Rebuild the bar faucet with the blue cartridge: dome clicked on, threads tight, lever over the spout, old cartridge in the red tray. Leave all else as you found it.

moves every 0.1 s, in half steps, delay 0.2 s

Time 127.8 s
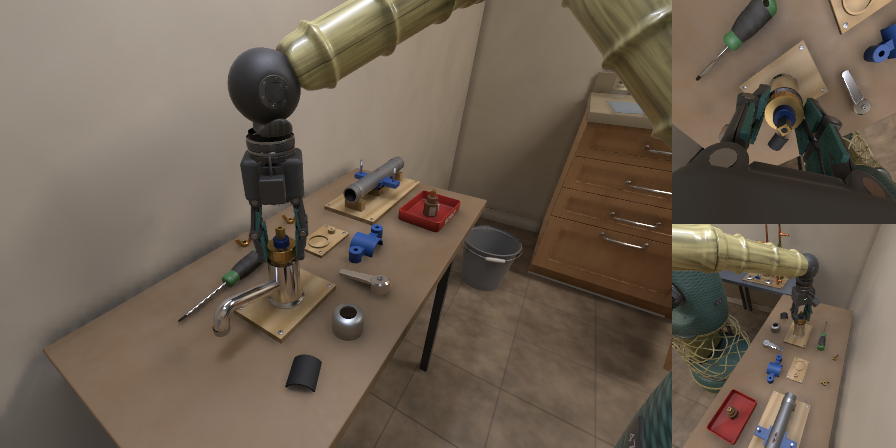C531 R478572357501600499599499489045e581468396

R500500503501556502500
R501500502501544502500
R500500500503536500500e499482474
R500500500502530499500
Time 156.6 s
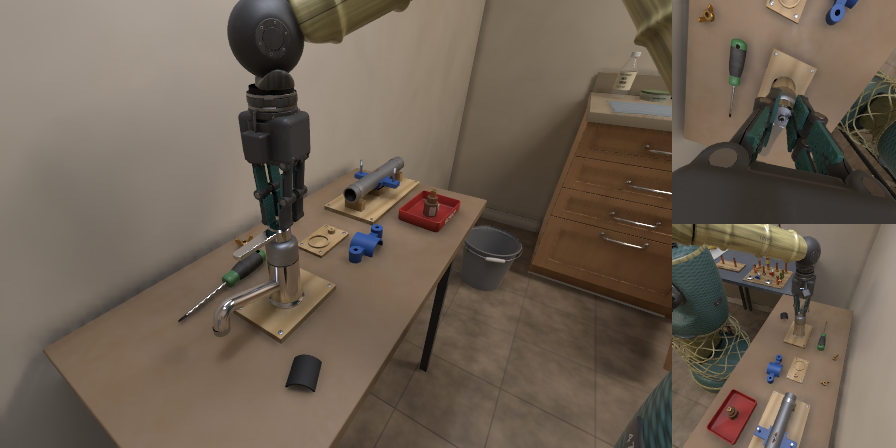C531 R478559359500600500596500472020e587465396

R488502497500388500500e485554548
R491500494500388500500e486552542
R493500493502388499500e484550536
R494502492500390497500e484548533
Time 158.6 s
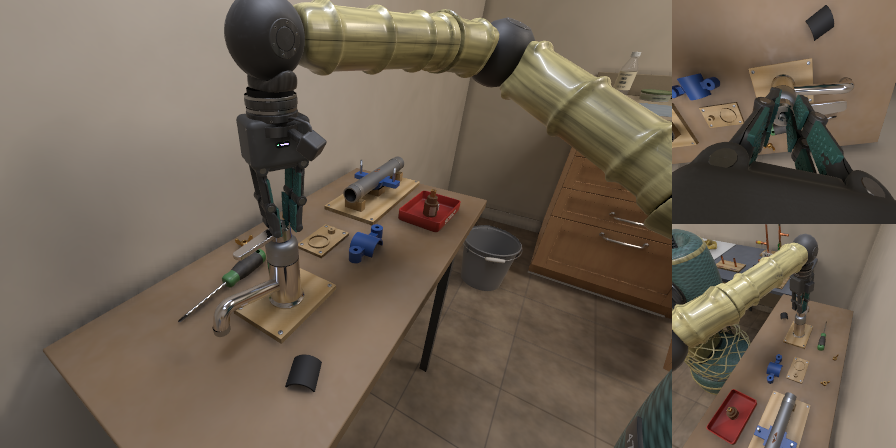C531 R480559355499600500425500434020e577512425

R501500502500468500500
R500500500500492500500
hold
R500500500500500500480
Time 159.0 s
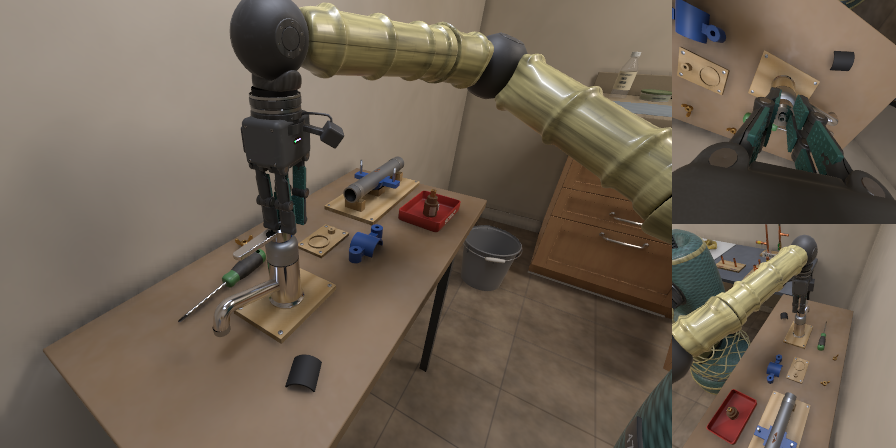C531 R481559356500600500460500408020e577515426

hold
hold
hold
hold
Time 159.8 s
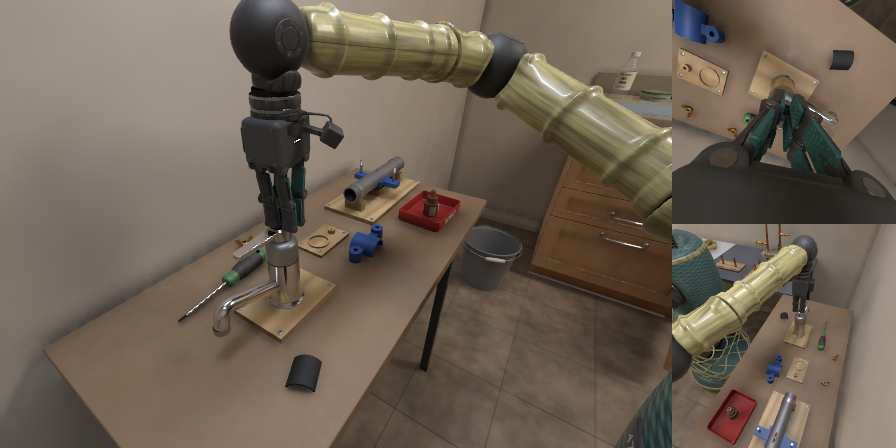C531 R480559356500600500447499415010e577513426

R492500496500606500500e500470486
R490500497500608500500e501466484
R490500500501606502500e503464483
R491500501501606502500e504462482
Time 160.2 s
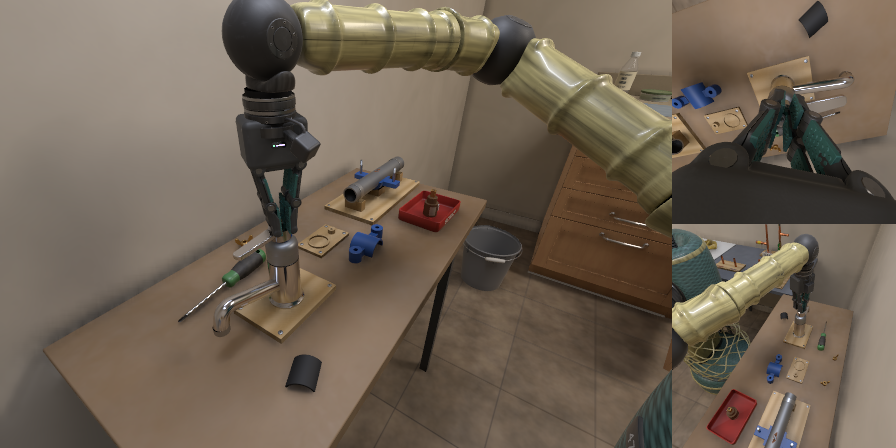C531 R478559354500600500402500478010e577505422

R491500504501606502500e506462481
R492500506501606502500e506462481
R493500507501606502500e509462481
R494500509500606503500e510460480
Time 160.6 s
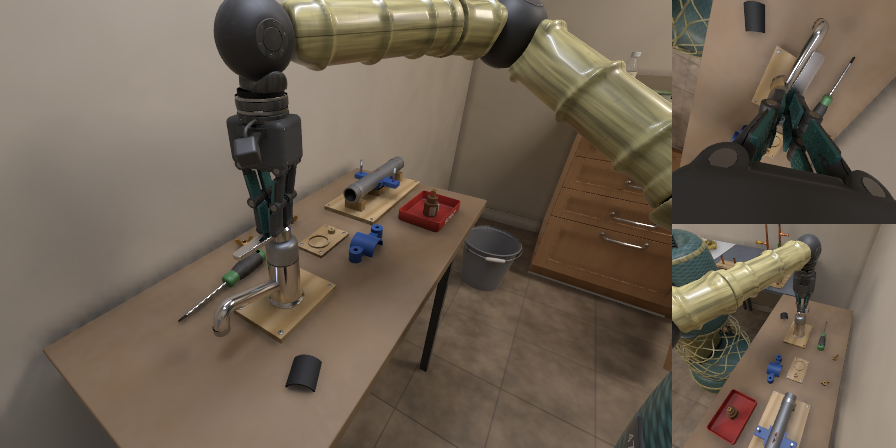C531 R476559355500600500423500564010e578497418

R497500510501606502500e510460480
R497502510500608500500e511458477
R500502510500610500500e513454473
R503502510501612502500e515454472
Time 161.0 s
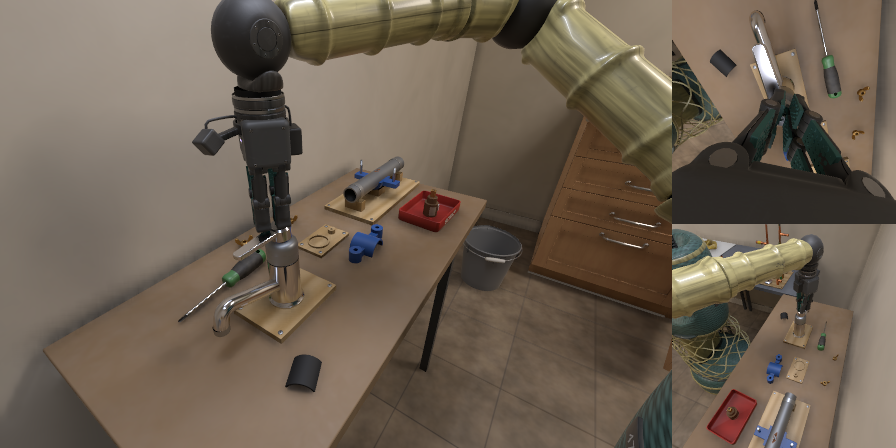C531 R475559357500600500484500599010e580489414

R504502509501612502500e515454472
R506502508500612500500e514452468
R507502507500612500500e515450462
R509502506502610499500e514448458
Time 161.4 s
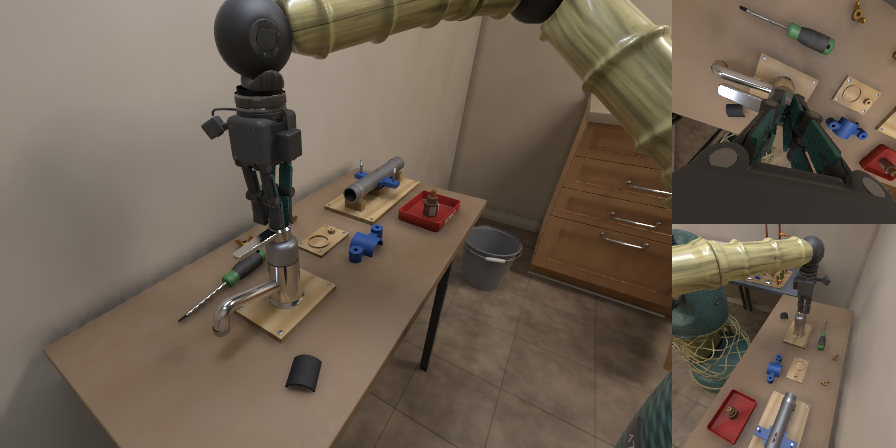C531 R476559359500600499563501577010e583479408

R510502503502610499500e513446453
R510502500501612502500e513444449
R509502499501612502500e511444443
R509502496500612500500e506444437
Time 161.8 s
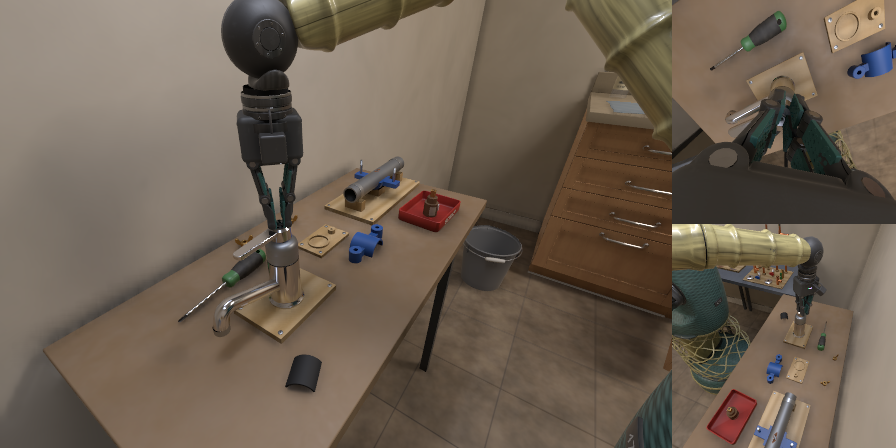C531 R478559360500600499600500504010e587467398

R508502494500610500500e504444430
R507502493500608500500e501446423
R504502492500604500500e497448414
R502500496502570499500
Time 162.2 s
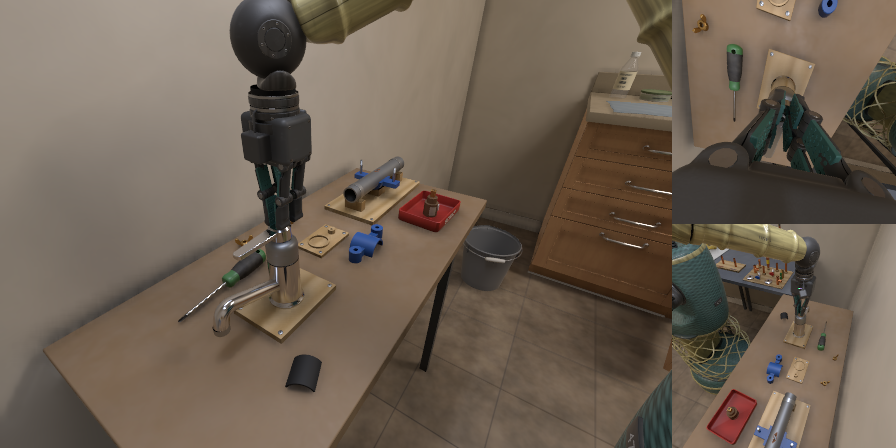C531 R480560359500600499569500427010e588455383

R502500499502528499500
hold
hold
R500500500500500500500
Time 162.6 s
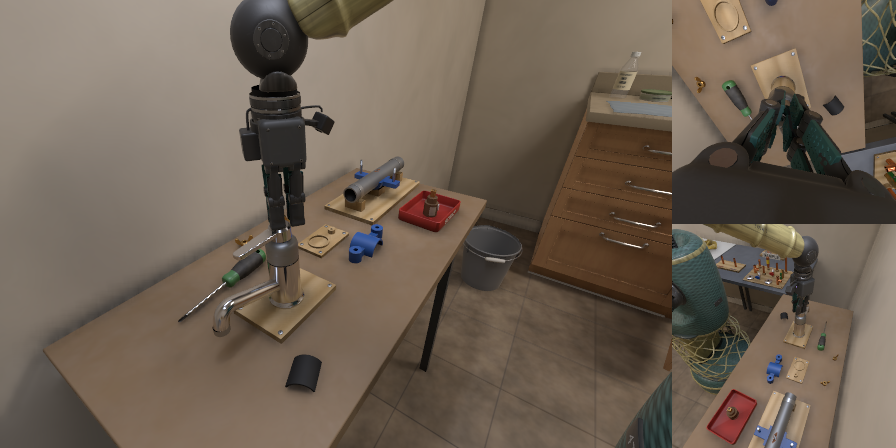C531 R480560358500600500533500405010e588450375

hold
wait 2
R500500500500500500500
hold
hold
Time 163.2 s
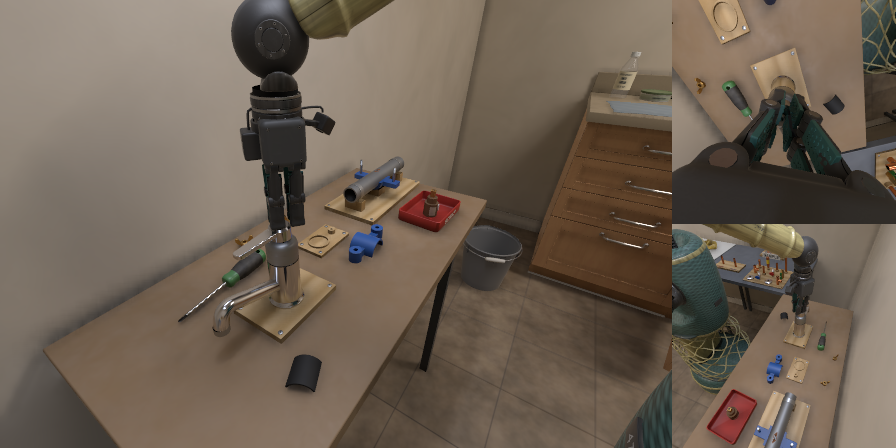C531 R480560358500600499532500405010e588450375

hold
R500500500500500500510
R500500500500500500509
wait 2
R500500500500494500500
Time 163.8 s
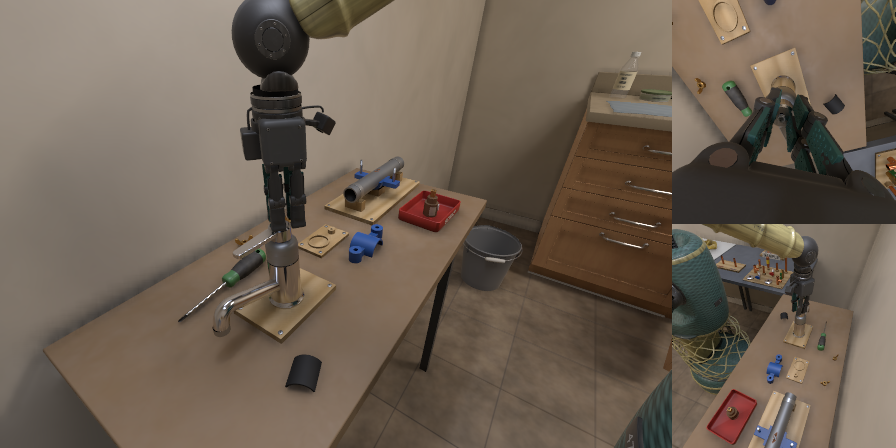C531 R480559358500600499532500405019e588450375

R497500502502458499500
R495500506502416499500e500538562
R493500507500396500500e499552582
R494500509499390498500e498556580
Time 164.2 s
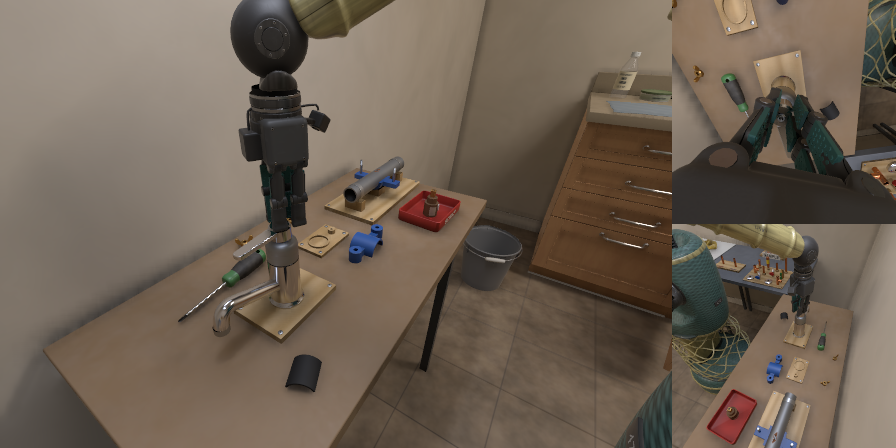C531 R480559358500600500561500421019e588454381

R491500504500388497500e492556572
R488502501502388499500e488558563
R490500500500388500500e488556555
R490500497499388498500e487554551
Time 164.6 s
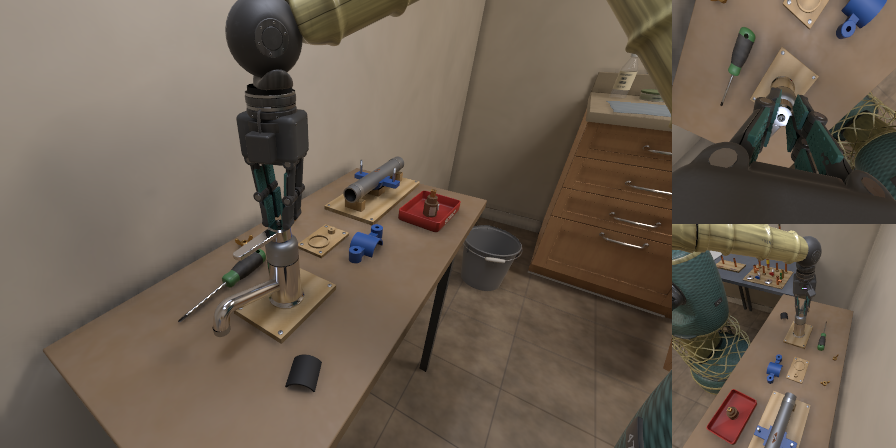C531 R478559359500600500600500493019e586466397

R489500495499390498500e484552543
R490502493502390499500e484552539
R494500492502388499500e484550536
R496500491500388500500e486546532
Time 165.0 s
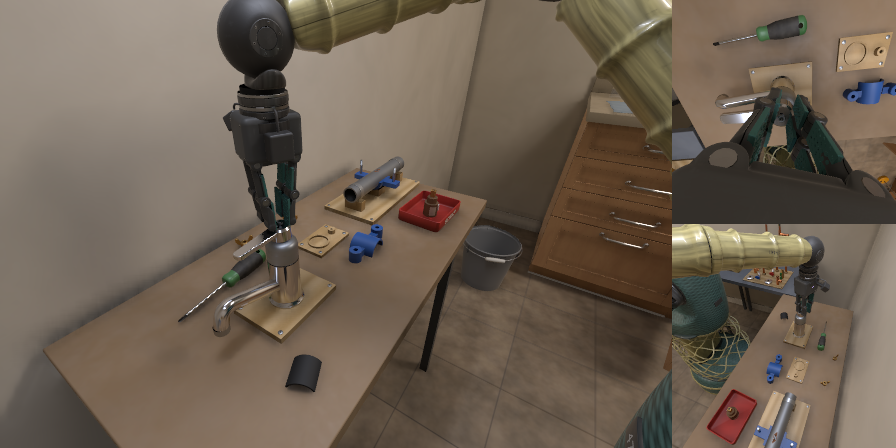C531 R476559359500600500571500571019e583478407

R497500490500388500500e487546529
R499500488502388499500e486544525
R500500490500390497500e486542522
R502502489499394498500e488542521
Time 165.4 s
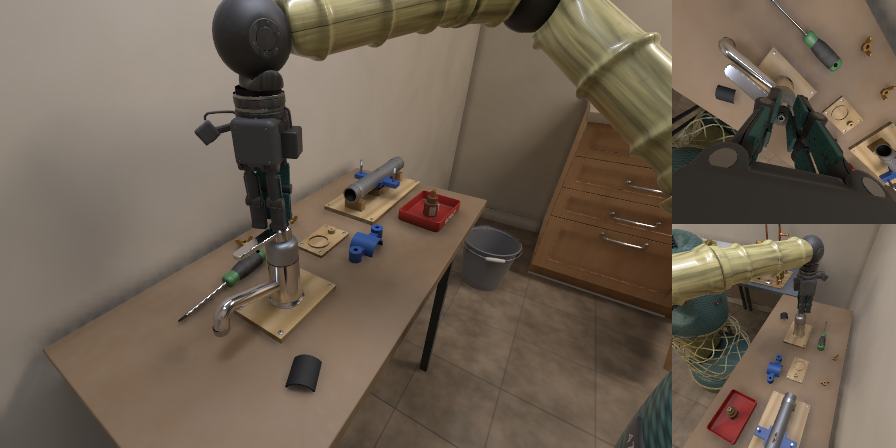C531 R475559357500600500493500600019e580488414

R505502489500394500500e491540521
R507500493502394499500e492538520
R508500494502394499500e492538520
R509500496499394498500e494538519
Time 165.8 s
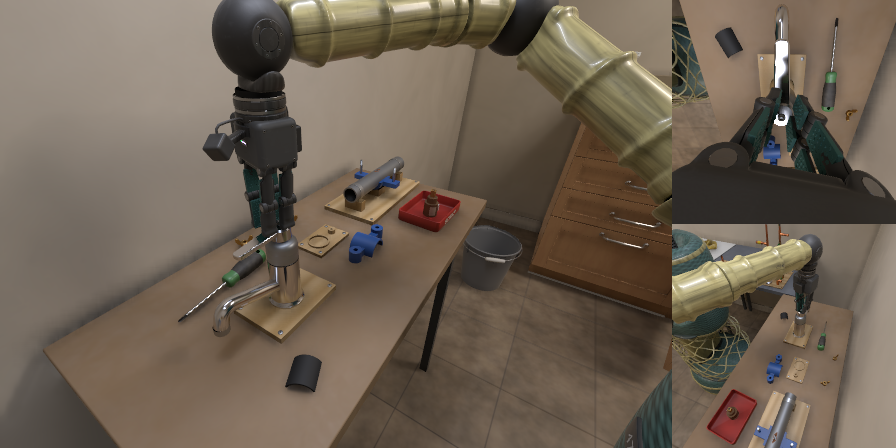C531 R476559355500600500423500563019e578497418

R510500497499394498500e496536518
R510500497502394499500e497536517
R509500499502394499500e496536515
R508500504500396500500e499536516
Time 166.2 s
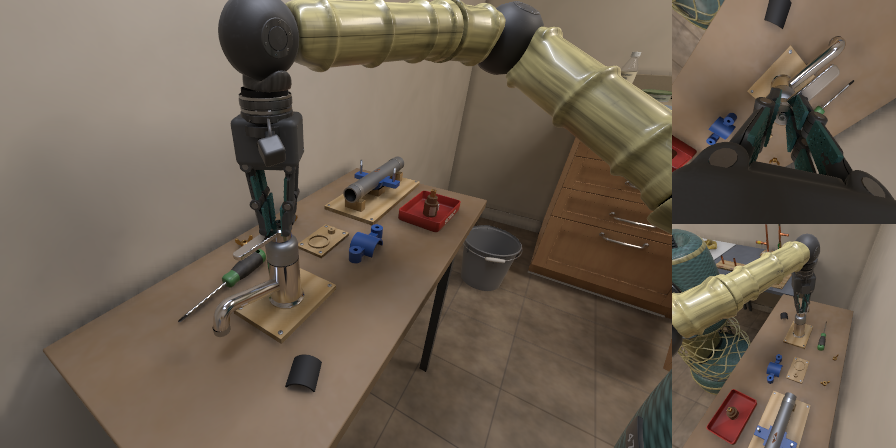C531 R478559355500600500401500487019e577505422

R507500507499398498500e499534516
R507500507502400499500e498534514
R505500504502406499500e495532511
R504500502500442500500
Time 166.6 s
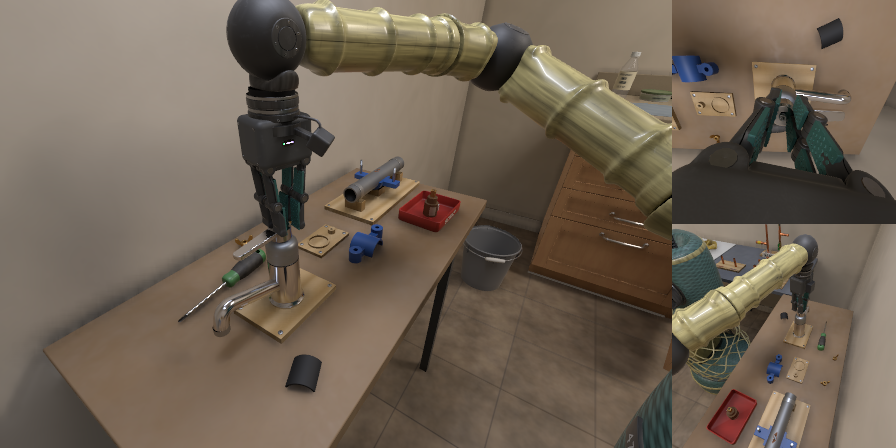C531 R480559356500600500446500416019e577513426

R501500502500480500500
hold
R499500498
R499500498500500500481
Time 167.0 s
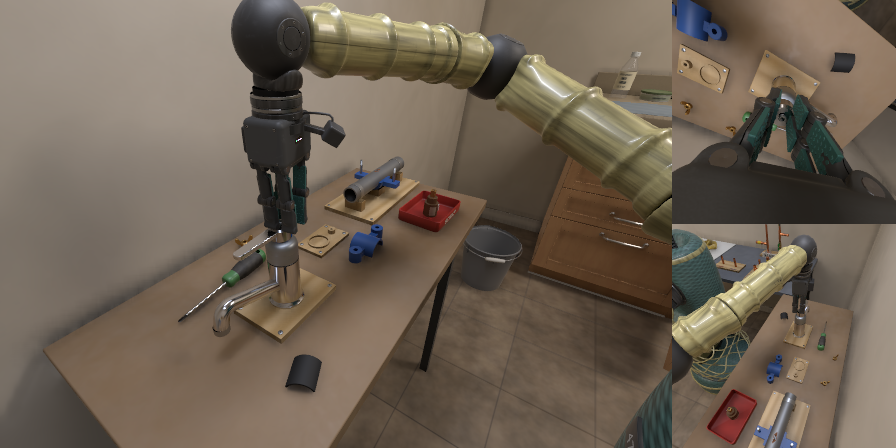C531 R481559356500600500462500408019e577515427

hold
R500500500
hold
R500500500500508500500
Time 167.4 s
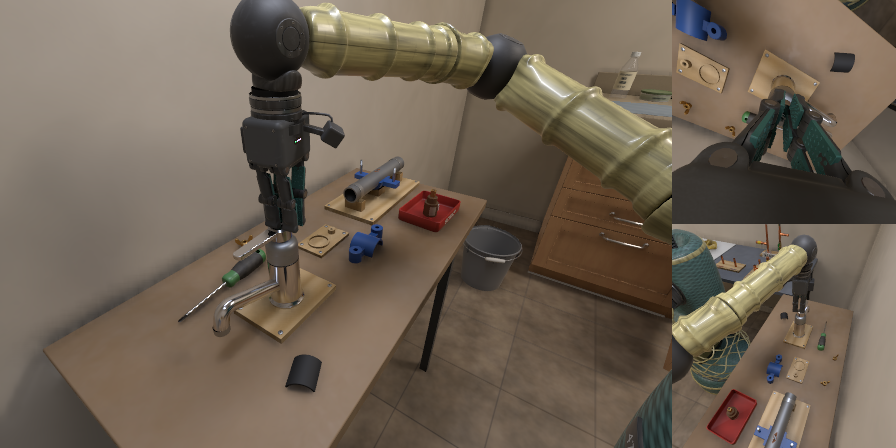C531 R480559356500600500462500408009e577515427

R498500497500544500500
R495500493500582500500e500474490
R494500495500600500500e501470487
R492500496500602500500e502468486
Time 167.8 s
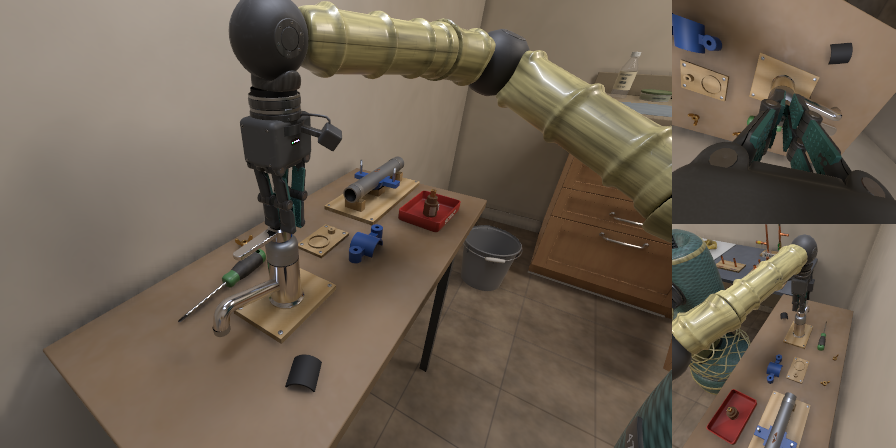C531 R480559355500600500427500431009e577512425

R490500497500602500500e501466484
R490500500501606502500e504464485
R490502500501608502500e504464485
R490502503501606502500e504462482
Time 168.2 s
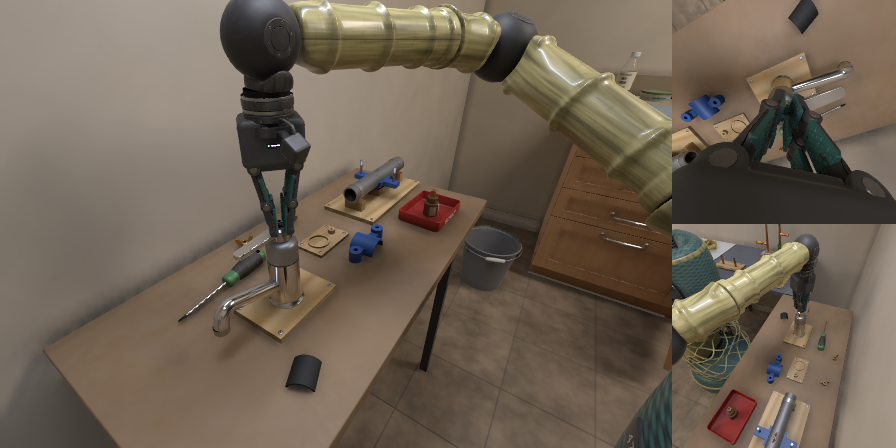C531 R478559354500600500400500493009e577505422

R491502504501606502500e506462481
R492502506501608502500e509462481
R493502507500606503500e509460481
R494502509501606502500e510460480
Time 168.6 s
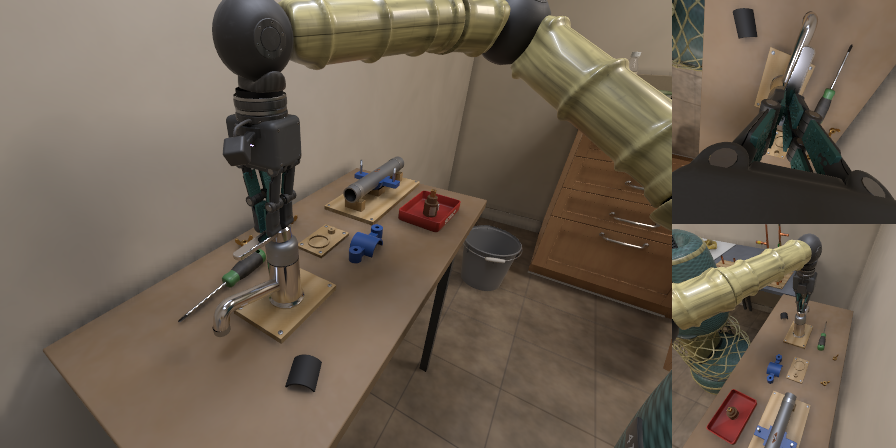C531 R476559355500600500427500568009e578497418

R497502510500608500500e509460479
R500502510500610500500e513458476
R501502512501610502500e514456475
R503502510501610502500e515454472
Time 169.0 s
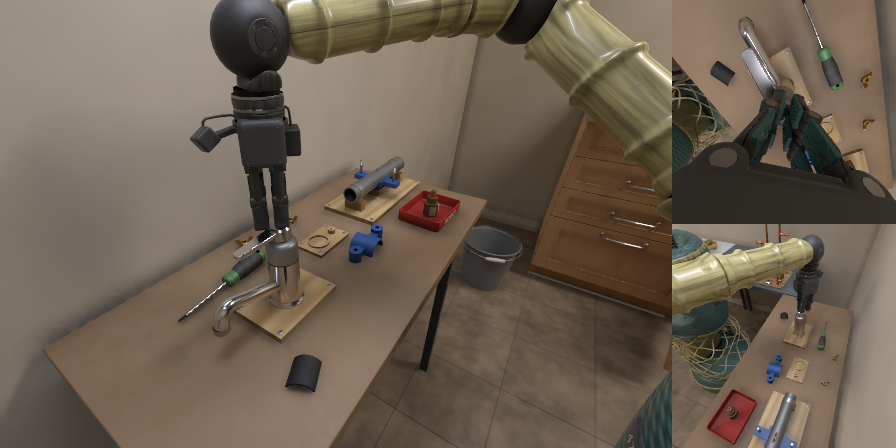C531 R475559357500600499511501599009e580488413

R504502509500612500500e515452470
R507502507500612500500e514450465
R509502506502612499500e515448462
R510502503502612499500e514448458
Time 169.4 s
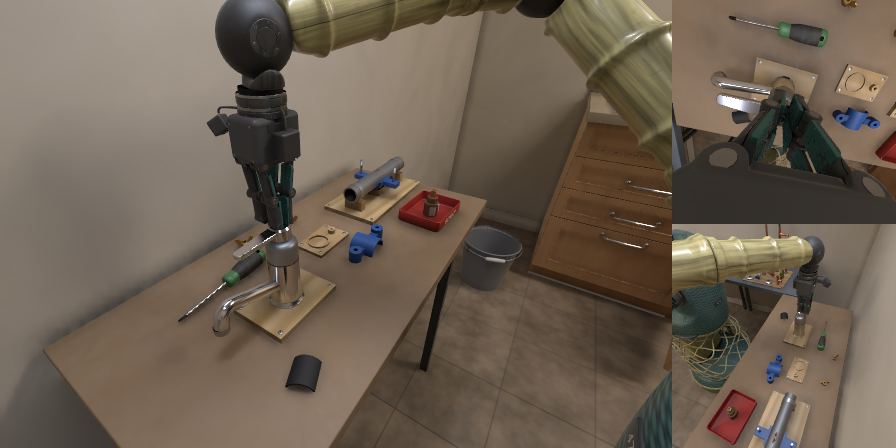C531 R476559359500600499582501557009e584478407

R511502502500612500500e513446453
R510502500501612502500e512444447
R510502497502610499500e509444440
R509502496502610499500e506444432
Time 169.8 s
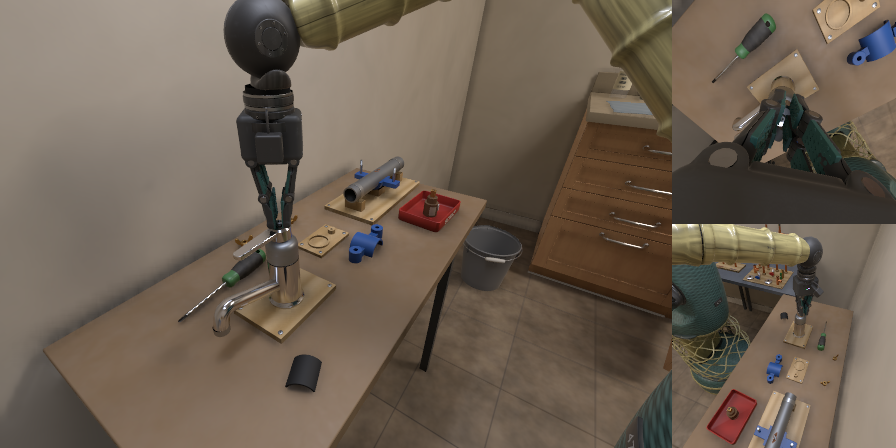C531 R478559360499600499599501486009e587466397

R508502494500612500500e504444426
R507502493500612500500e501444418
R504502492500598500500
R502502496502556499500
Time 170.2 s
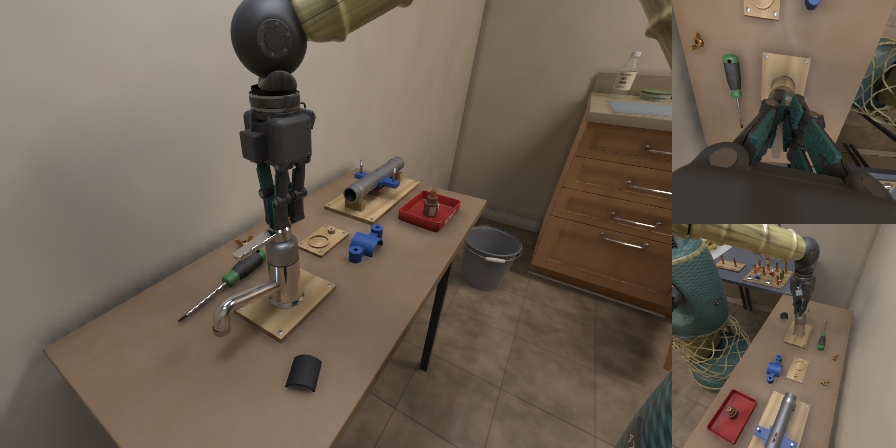C531 R480559358500600499555499417009e588454382

hold
hold
R500500500500500500500
hold
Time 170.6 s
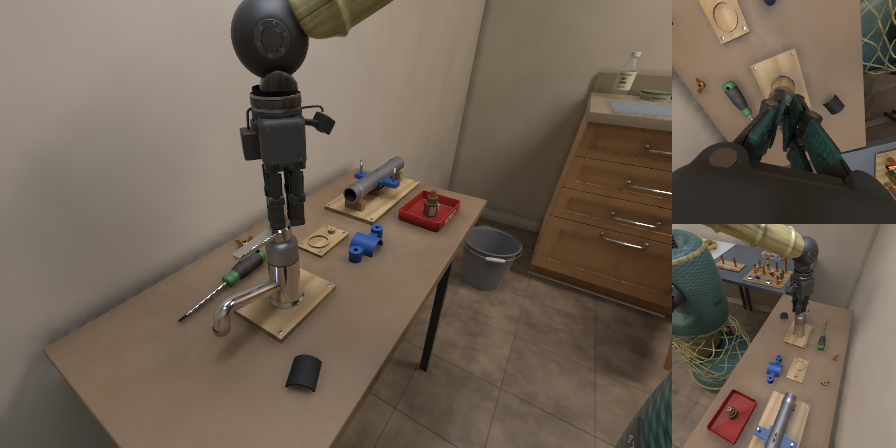C531 R480559358500600499532499405009e588450375

hold
hold
hold
R500500500500500500500
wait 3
R500500500500500500510
hold
hold
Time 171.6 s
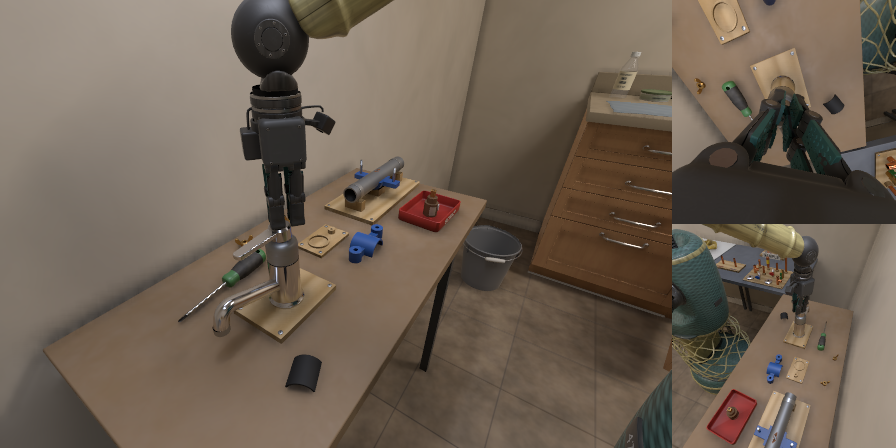C531 R480559358500600499532499405009e588450375

hold
R498500501502482499500
R498500504502440499500e501524543
R495500506500406500500e501544573
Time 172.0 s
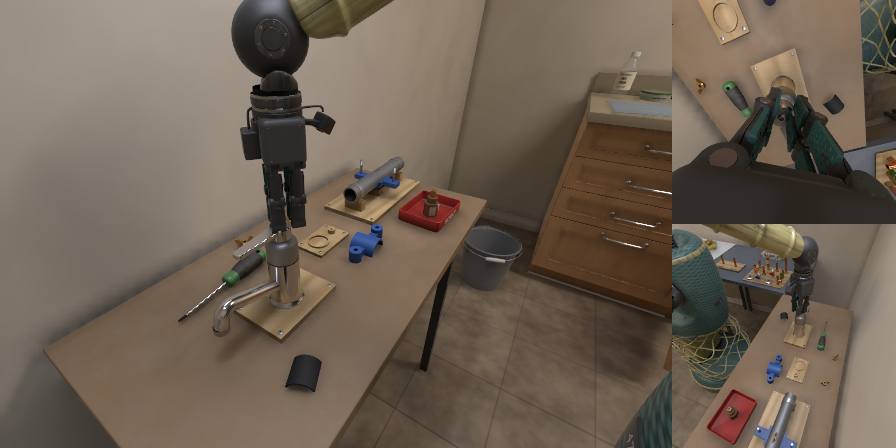C531 R480559358500600500537500407019e588451376

R493502510500392500500e498554580
R490500507500388500500e495556575
R490500500500388497500e492558567
R490502500500390497500e489558560
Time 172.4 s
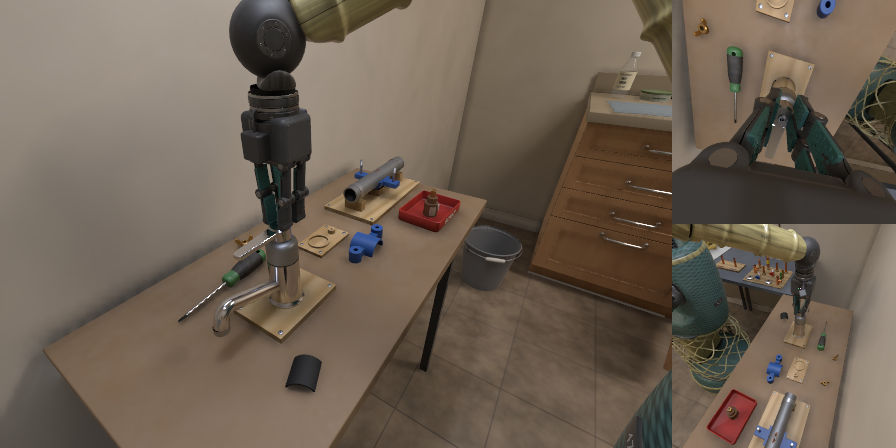C531 R479559359500600500592500460019e587461392

R490502500499390498500e487556554
R489500498500388500500e486552549
R491500494500388500500e486552542
R491500491500388500500e484550536
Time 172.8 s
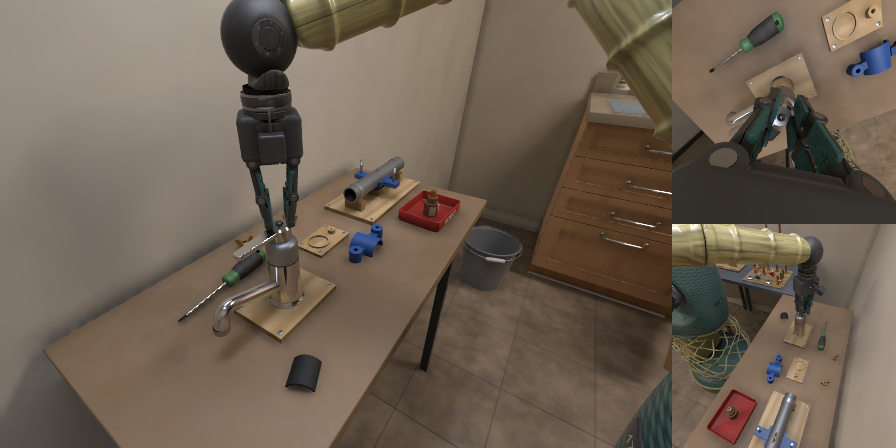C531 R477559360500600500590500543019e585474404

R493500490500388497500e484548533
R496500491500388497500e482546530
R497502490500390500500e485546528
R499500488500390500500e489544525
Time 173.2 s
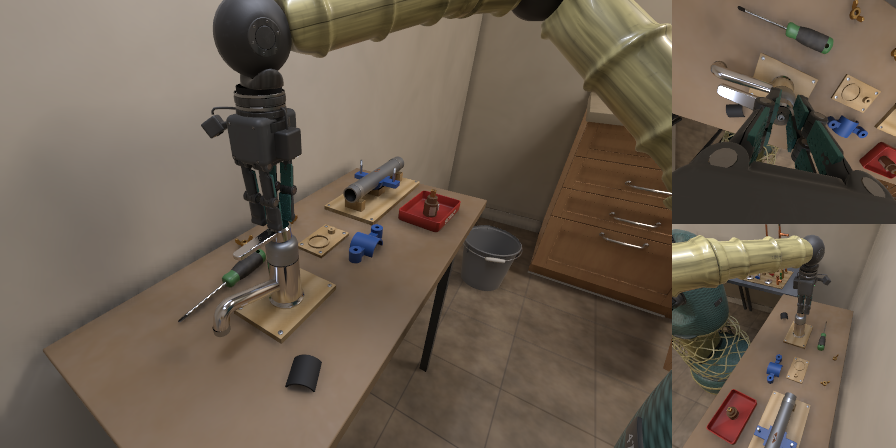C531 R475559358500600500527500596019e581484411

R502500489502390499500e487542524
R505500489502392499500e489540523
R506502491499394498500e492538520
R507502493499394498500e494538519
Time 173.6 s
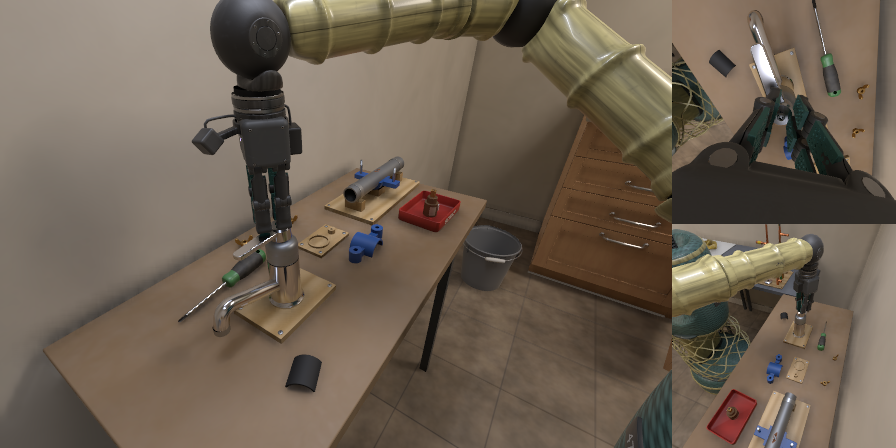C531 R476559355500600500439500579019e579494417

R508500494500394500500e494538519
R509500496502394499500e494538519
R509500499502394499500e496538518
R509500499500394500500e497536517
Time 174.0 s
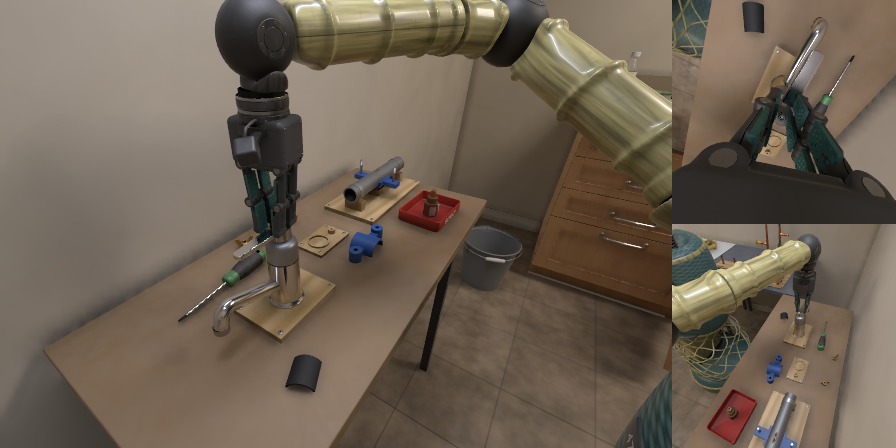C531 R477559355500600500402500520019e577502421

R511500502502394499500e496536515
R510500503500394497500e499534516
R506500505500396497500e498534514
R505500507500398500500e498534514
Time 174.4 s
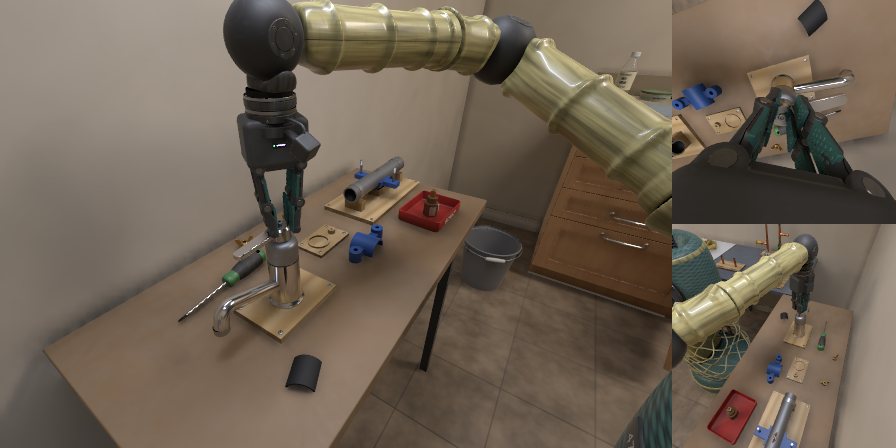C531 R480559355500600500418500443019e577510424

R506500505500420500500e500526510
R502500503500462500500
hold
hold
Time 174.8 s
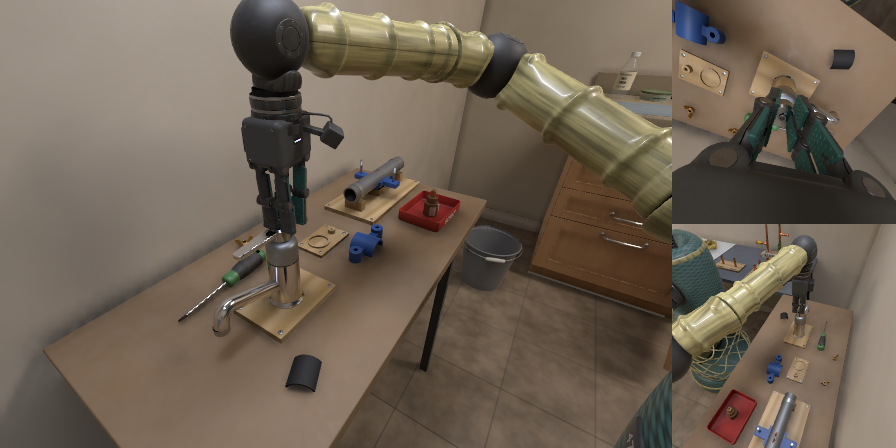C531 R481559356500600500461500408019e577515427

hold
R502500499500500500481
hold
hold
hold
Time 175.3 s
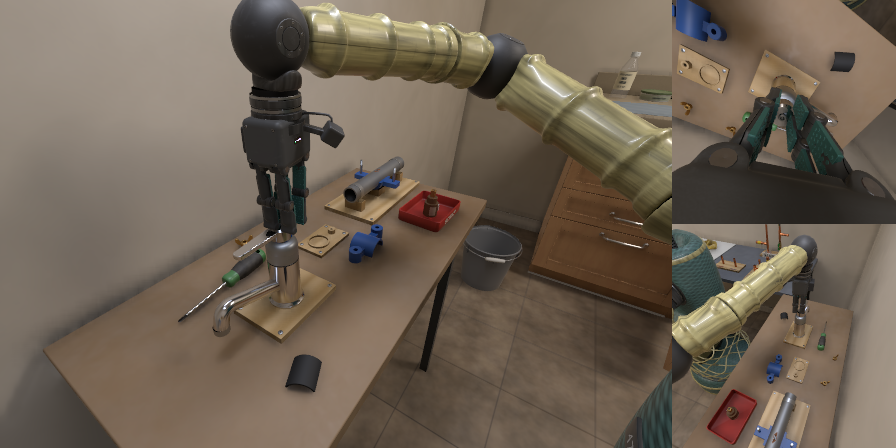C531 R481559356500600500461500408012e577515427

R499500498502524499500
R497500495500564500500e499480491
R494500495500592500500
R492500496500602500500e500468486
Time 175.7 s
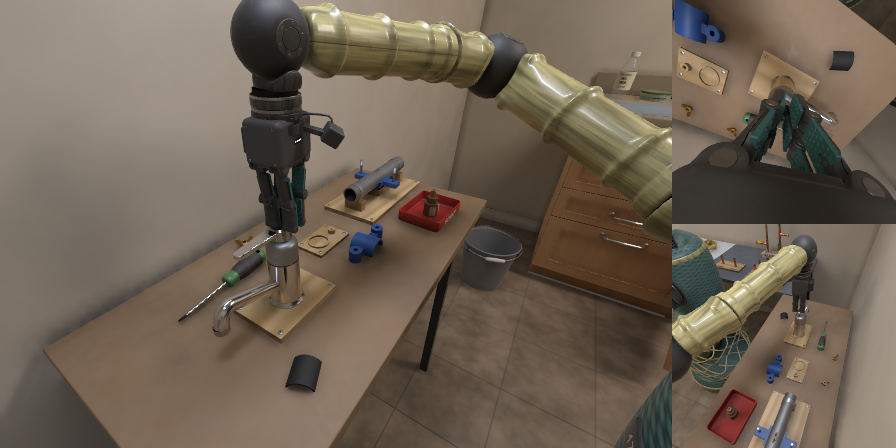C531 R480559356500600500449500414009e577513426

R490500497500604500500e501470487
R490500497501606502500e501466484
R490500500501608502500e503462483
R490500503501608502500e506462484
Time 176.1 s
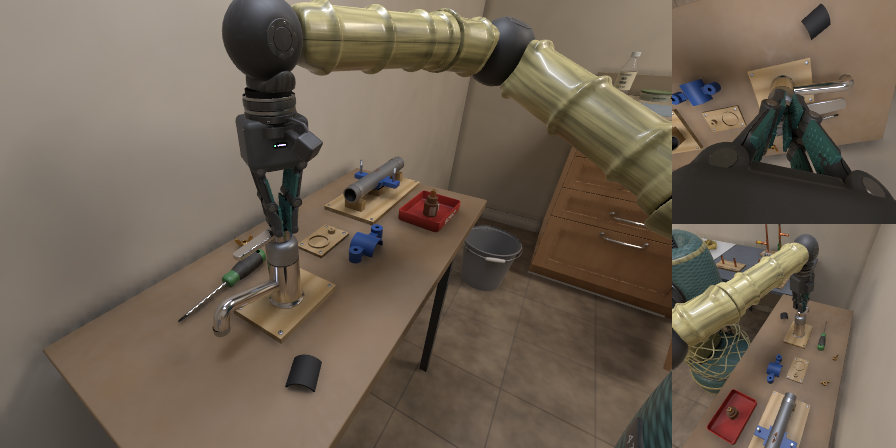C531 R479559354500600500404500473009e577506422

R491500504501608502500e506460481
R492500506501608502500e508460480
R493500507501606502500e509462481
R494500509501606502500e509460481
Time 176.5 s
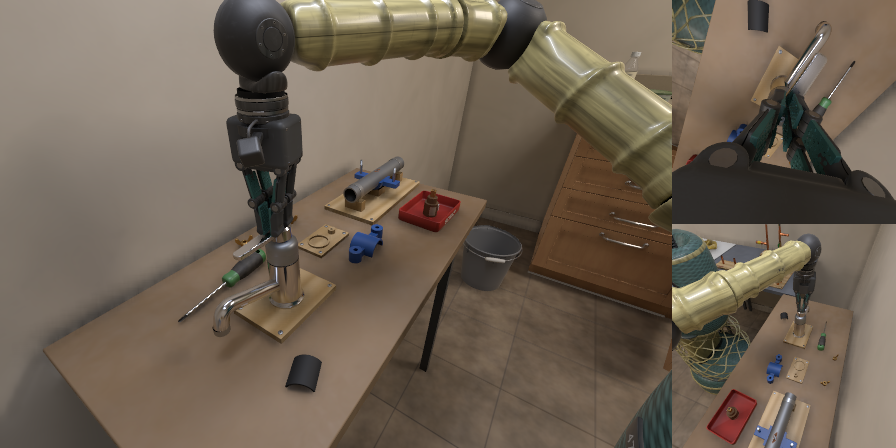C531 R476559355500600500414500552009e578498419

R497500510501608502500e510458480
R498502511501610502500e513456476
R501502512500612500500e513456473
R503502510500612500500e515454472
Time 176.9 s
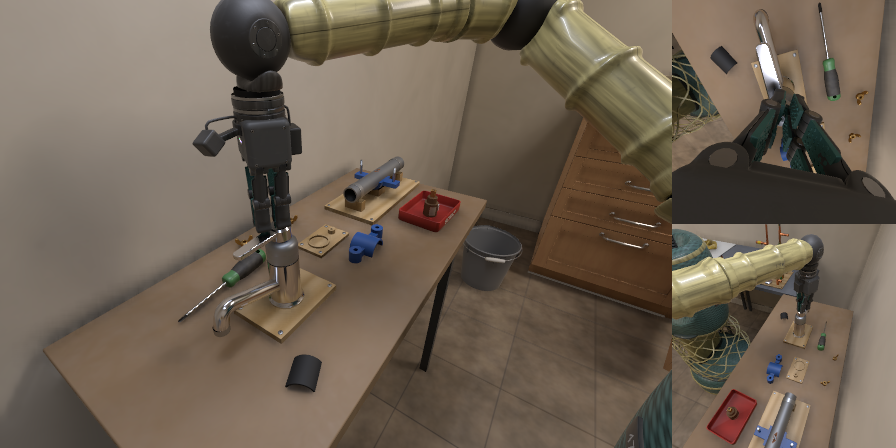C531 R475559357500600499489500599009e580489414

R504502509500612500500e513452471
R506502508502612499500e514450468
R507502507502612499500e515450462
R511502505502612499500e515448460
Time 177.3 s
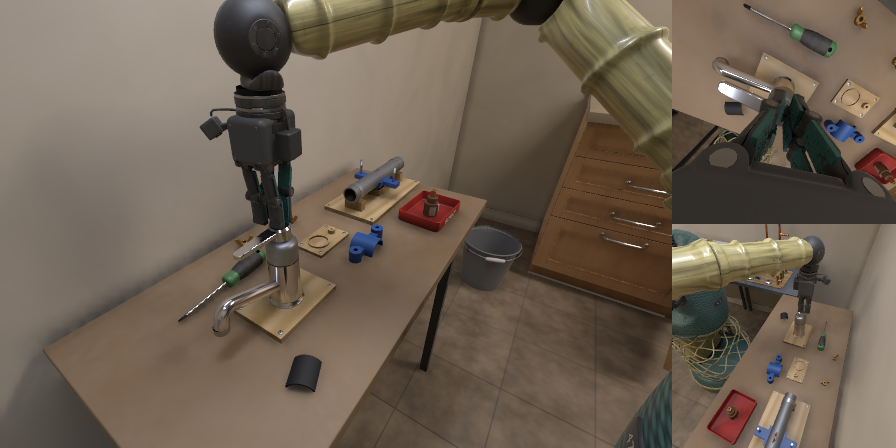C531 R475559359500600499560501580009e583479408

R510502503501612502500e515446455
R510502500500612500500e513444449
R510502497500610500500e511444443
R509502496502610499500e507444438
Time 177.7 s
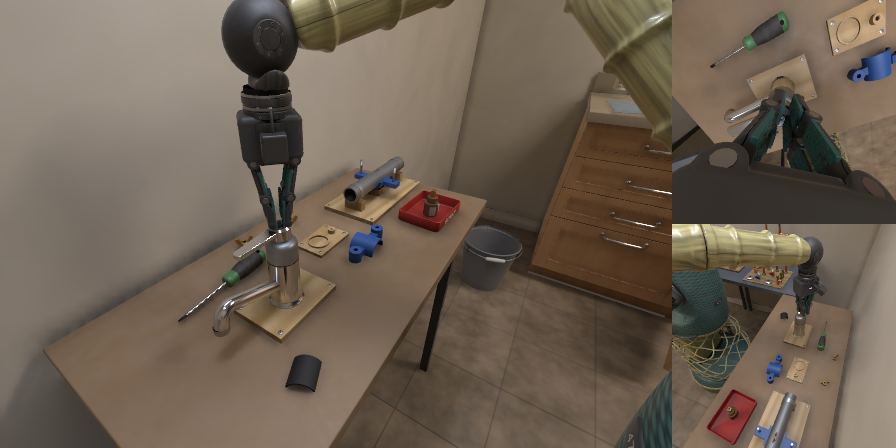C531 R478559360499600499600501507009e586468399

R508502494502612499500e504444430
R507502493500612500500e503444422
R506502491500610500500e499444412
R503500493500578500500e498458428
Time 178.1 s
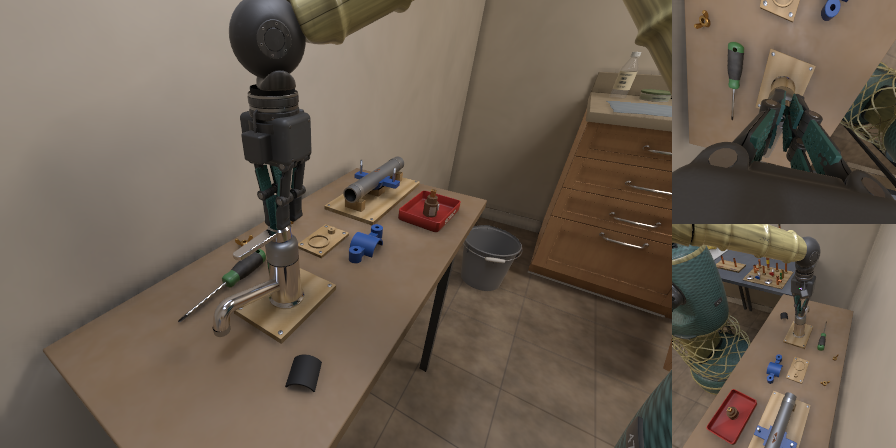C531 R480559359500600499564500423009e588456384

R500500497503532500500
hold
R498500501500500500500
hold
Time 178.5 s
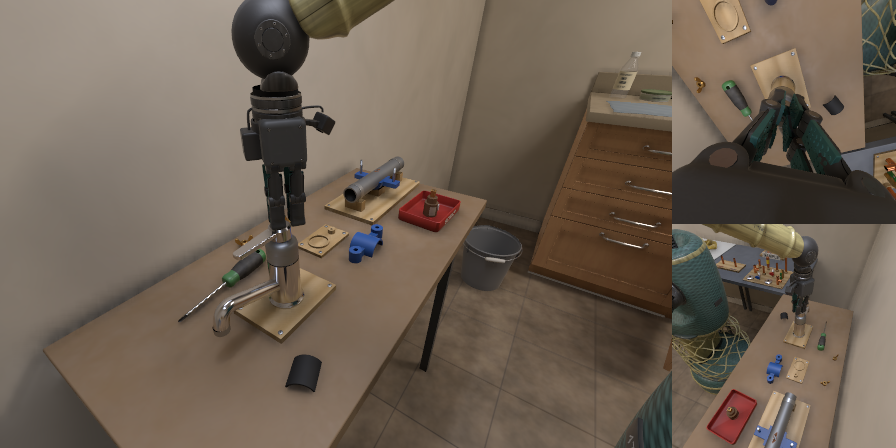C531 R480560358500600500533500406009e588450374

R498500501500500500510
hold
hold
hold
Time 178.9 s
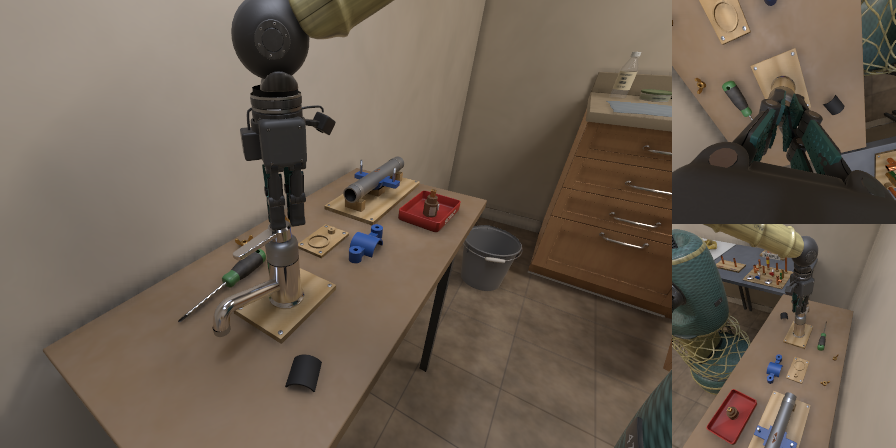C531 R480559358500600500533500405019e588450374

R500502500500498500500
R498500501500466500500e501516529
R496500505502422499500e501536563
R493500507502396499500
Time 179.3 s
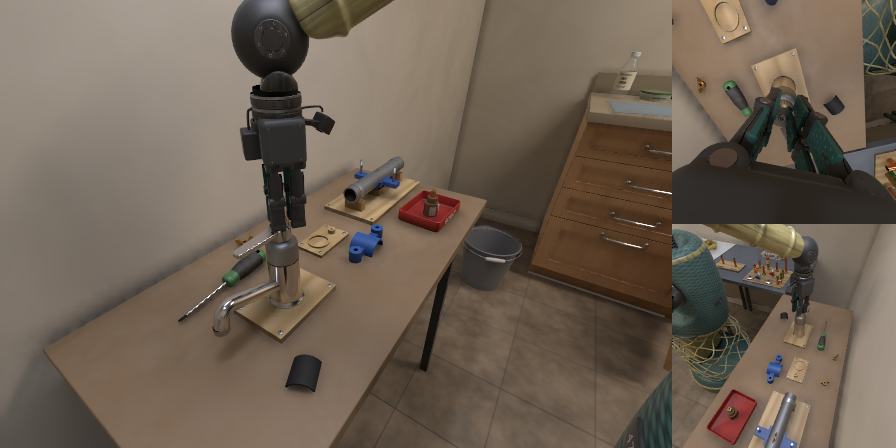C531 R480559358500600500542500409019e588451377

R493500507499390498500e496554577
R492500503499390498500e493560576
R491502504500390500500e491558566
R488502501502390499500e488556555
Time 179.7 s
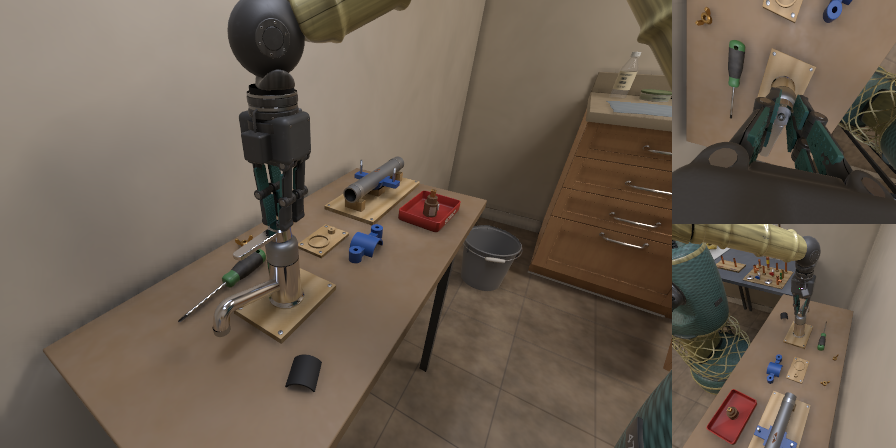C531 R478559360500600500598500479019e587463393

R489500498502390499500e484554550
R489500495499390498500e485552545
R491500494499392498500e485550540
R493502490502392499500e484550536
